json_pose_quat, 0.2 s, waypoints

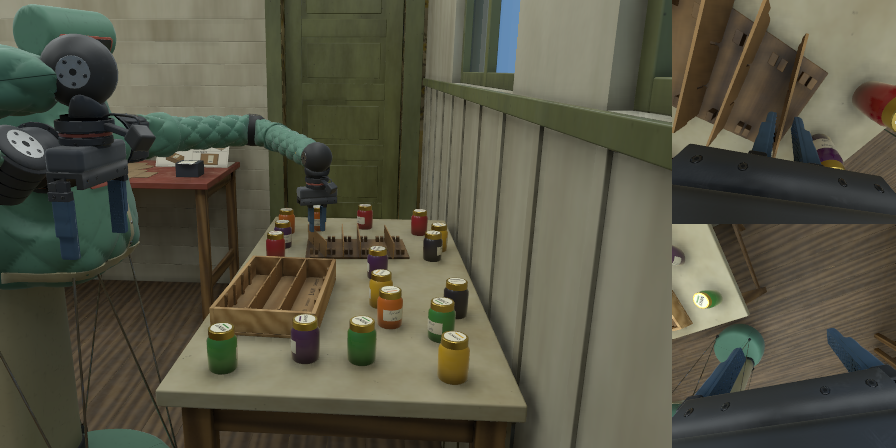R 484 -625 314, 0 0 -100, 0 -100 0, 110. L 613 329 73, 0 -1 -100, -90 -43 0, 22. Base. Camera 893 -1303 526, -13 96 -26, 99 14 0
{"right": {"position": [0.484, -0.625, 0.314], "rotation": [0.001, -1.000, 0.000, 0.001], "gripper": 0.110}, "left": {"position": [0.613, 0.329, 0.073], "rotation": [0.002, 0.847, -0.532, 0.002], "gripper": 0.022}, "base": [0.000, 0.000, 0.000]}

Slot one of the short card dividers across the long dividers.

{"right": {"rotation": [0.001, -1.000, -0.001, 0.001]}, "left": {"position": [0.613, 0.329, 0.056]}}
